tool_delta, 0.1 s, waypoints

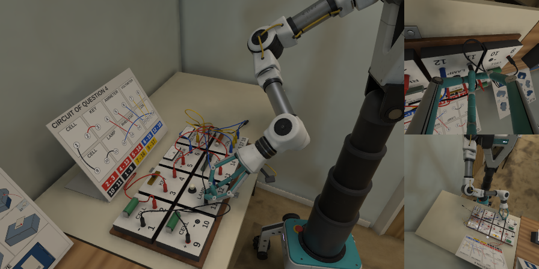R 14 628 553, -73 67 -12, -47 -63 -62, 12, tips 0 -1 197, 12 8 197, 18 -10 178. Base. Camera 711, 0 60 80, 100 0 0

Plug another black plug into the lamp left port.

R506494506500500500488t500500501i490493495m499500500 B500500500
